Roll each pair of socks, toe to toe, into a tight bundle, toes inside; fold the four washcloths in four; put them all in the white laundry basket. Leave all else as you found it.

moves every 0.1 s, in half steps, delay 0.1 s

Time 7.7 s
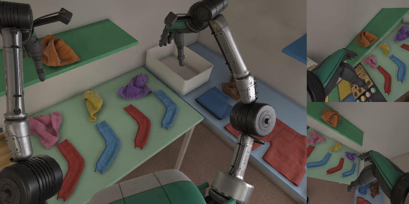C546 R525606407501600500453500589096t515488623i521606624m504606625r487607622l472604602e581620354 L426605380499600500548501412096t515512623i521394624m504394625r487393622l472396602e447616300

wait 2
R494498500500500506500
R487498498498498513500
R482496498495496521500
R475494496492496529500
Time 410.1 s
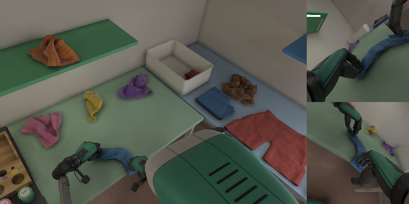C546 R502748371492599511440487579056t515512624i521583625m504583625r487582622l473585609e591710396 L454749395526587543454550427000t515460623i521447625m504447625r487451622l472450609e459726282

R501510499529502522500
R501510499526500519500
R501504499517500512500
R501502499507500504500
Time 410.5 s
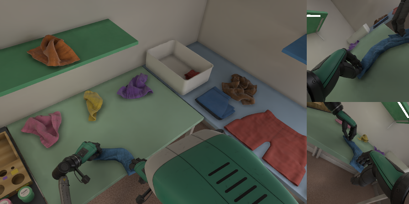C546 R501750371477592531444461573056t515512624i521583625m504583625r487582622l473585609e592712394 L454749395526587543454550427000t515460623i521447625m504447625r487451622l472450609e459726282

R500500500
hold
hold
hold
R499490499499502499500
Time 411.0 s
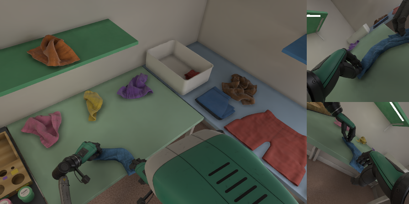C546 R502750371475591534445458572056t515512624i521583625m504583625r487582622l473585609e592713394 L454749395526587543454550427000t515460623i521447625m504447625r487451622l472450609e459726282

R497480497494506497500
R497476497494508497500
R499478496493506496500t500501500i500497500m500498500r500498500l500498500
R505484490492504494500t500504500m500499500r500495500l500494500
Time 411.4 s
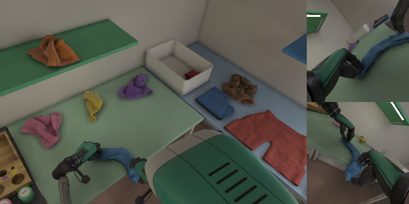C546 R501747371477592532447461575056t515512624i521583625m504583625r487582622l473585609e590714393 L454749395526587543454550427000t515460623i521447625m504447625r487451622l472450609e459726282

R510490485490500493500t500502500m500498500r500498500l500496500
R513494482490500493500t500502500m500499500r500498500
R512496483490500493500t501506499i500496500m500497500e496498501
R506506489496500498500t500499500i500500501m500500501
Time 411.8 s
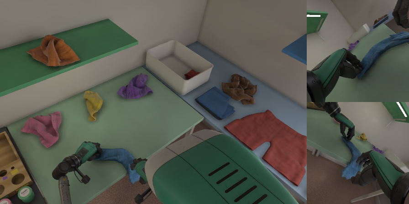C546 R503744368482595526446469578051t515514624i521580625m504581625r487579622l473580609e589714393 L454749395526587543454550427000t515460623i521447625m504447625r487451622l472450609e459726282

R502518496503500503500t500504500i500497500m500499500r500499500l500499500
R501524499507500504500t500499500i500499500m500498500
R501522501510500505500t500504500i500498500l500500501
R498518504511500506500t500499500
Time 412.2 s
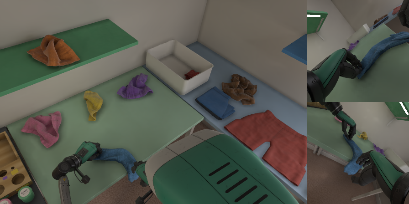C546 R504747366482595526446468578046t515517624i521577625m504579625r487578622l473580609e589715392 L454749395526587543454550427000t515460624i521447625m504447625r487451622l472450609e459726282

R496510507514500509500t500498500i500501500
R496508507515500510500
R496506507515500510500r500501500
R495506510515500510500
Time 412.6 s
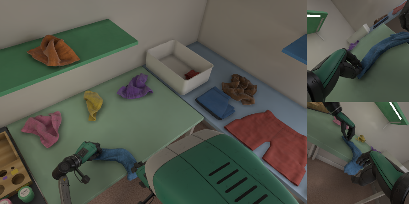C546 R503750368476590535449457574047t515516624i521578625m504578625r487578622l473580610e590716391 L454749395526587543454550427000t515460624i521447625m504447625r487451622l472450609e459726282

R494506508517500512500m500501500l500501499
R493508510518500513500e492502500
R491508511518500513500t500499500i500501500
R491508511521500513500l500501500
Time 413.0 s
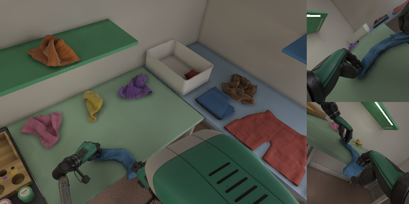C546 R502751370468583546453444568048t515516624i521578625m504579625r487579622l473581609e589716391 L454749395526587543454550427000t515460624i521447625m504447625r487451622l472450609e459726282

R491508511521500513500r500501500e500512489
R492508512521500513500e509518481
R494508511521500513500e512518478
R494506508519500515500e505516482
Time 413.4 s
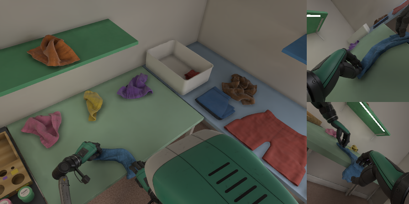C546 R499752373461572558459430559049t515515624i521579625m504579625r487580622l473582609e589719389 L454749395526587543454550427000t515460624i521447625m504447625r487451622l472450609e459726282

R494504505518500513500e503514483
R496504504519500512500e506516480
R497502506519500512500
hold
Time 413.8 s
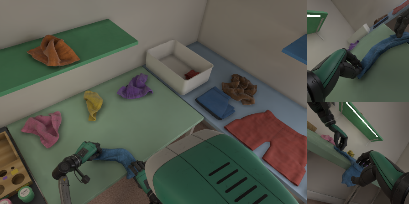C546 R498753375454558567467419548049t515515624i521579625m504579625r487580622l473582609e591722385 L454749395526587543454550427000t515460624i521447625m504447625r487451622l472450609e459726282

R500500503503500503500
R500500500
hold
hold
